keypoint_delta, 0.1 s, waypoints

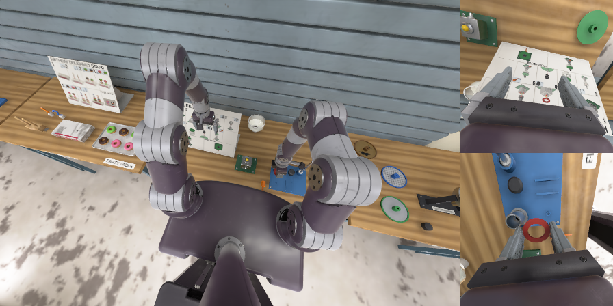R 270 801 286, 16 99 -2, -12 0 -99, 53. L -123 666 473, 0 100 0, -97 0 23, 94. Base. Camera 1682, 0 90 45, 100 0 0

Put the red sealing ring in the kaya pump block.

R415497547485501495491501509 L500500499500500501500499501 B500500500
